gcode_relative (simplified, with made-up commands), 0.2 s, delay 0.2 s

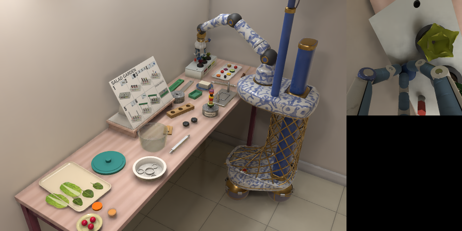R 666 -171 955, 15 -19 -97, -62 74 -24, 10, tips 0 -14 145, 17 4 145, -7 3 142. Base. Camera -567 2096 2074, 46 -70 -55, -84 -55 0

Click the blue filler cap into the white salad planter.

G91 G1 X0.6 Y0.4 Z-7.6 A0.0 B0.0 C0.0 S0.0
M100 (thumb) 0.0 1.7 -1.4
M100 (index) -2.2 -0.5 -1.9
M100 (middle) 0.9 -0.5 -0.5
